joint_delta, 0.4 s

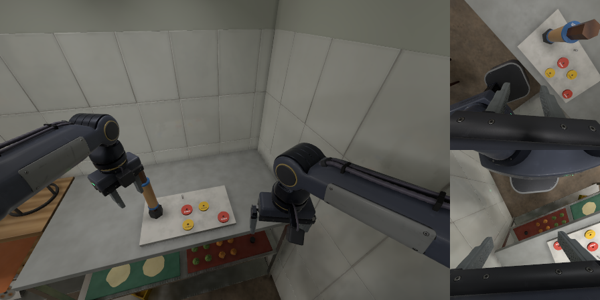R joints -41 1 -4 112 -16 79 42, 295 -107 1121, 0 0 -100, 0 100 0, 110. L joints 24 -3 22 100 -19 83 -117, 355 305 1140, 0 0 -100, 88 -47 0, 50. Torso joints 533. Base. Camera 57 7 1560, 78 6 -62, 8 -100 0

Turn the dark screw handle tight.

done
